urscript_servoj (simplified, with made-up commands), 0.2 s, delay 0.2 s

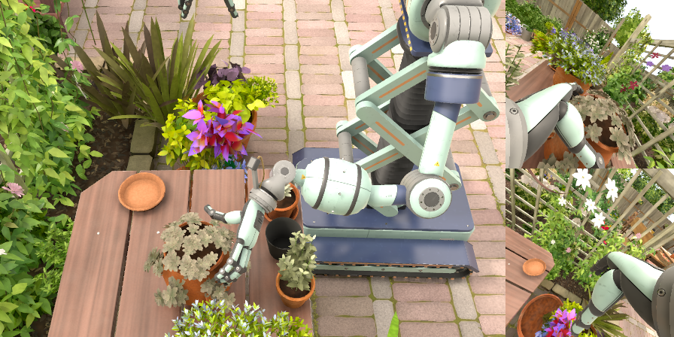R joints 111 4 -95 81 -105 82 -101, 585 93 1025, 0 0 -100, 100 0 0, 96, tips 15 -12 123, 21 106 124, 4 106 125, -13 107 122. L joints 2 39 0 101 -24 -65 146, 561 568 783, 90 20 -40, 23 -97 4, 96, tips 15 37 106, 21 -130 107, 4 -130 108, -13 -131 104. Torso joints 301. Camera 446 1098 1738, 2 -61 -79, -100 -4 0
right: servoj([1.9456, 0.0683, -1.6551, 1.4187, -1.8379, 1.4304, -1.7599])
right: rq_move(0)
right: set_thumb([0.015, -0.012, 0.123])
right: set_index([0.021, 0.106, 0.124])
right: set_middle([0.004, 0.106, 0.125])
right: set_ring([-0.013, 0.107, 0.122])
left: servoj([0.0338, 0.6770, -0.0028, 1.7606, -0.4104, -1.1401, 2.5500])
left: rq_move(0)
left: set_thumb([0.015, 0.037, 0.106])
left: set_index([0.021, -0.130, 0.107])
left: set_middle([0.004, -0.130, 0.108])
left: set_ring([-0.013, -0.131, 0.104])
set_torso([0.301])

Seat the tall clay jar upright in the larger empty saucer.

left: servoj([0.0142, 0.7221, 0.0067, 1.7847, -0.3064, -1.1391, 2.4740])
left: rq_move(1)
left: set_middle([0.004, -0.131, 0.108])
left: set_ring([-0.012, -0.131, 0.104])
